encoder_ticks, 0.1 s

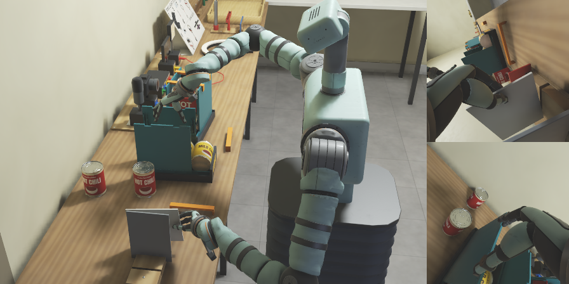R joints 82 67 -78 110 -143 76 -131, 528 -205 271, 0 0 -100, 100 0 0, 81, tips 13 -10 103, 18 89 104, 3 90 105. L joints 5 41 -31 113 63 -25 -86, 437 140 104, 88 -12 -46, 11 99 -6, 0, tips 13 -35 104, 18 -45 105, 3 -46 106. Torso joints 331. Base. Camera 119 1343 1177, 14 -84 -53, -99 -16 -1
2976,2811,1159,3296,420,2912,555,81,13,-10,103,18,89,104,3,90,105,2107,2514,1693,3328,2767,1763,1067,0,13,-35,104,18,-45,105,3,-46,106,331,0,0,2048

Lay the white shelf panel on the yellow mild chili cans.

2976,2812,1159,3296,420,2912,556,81,13,-10,103,18,89,104,3,90,105,2106,2508,1728,3374,2736,1680,1148,0,21,-77,73,15,-17,87,4,-29,96,331,0,0,2048
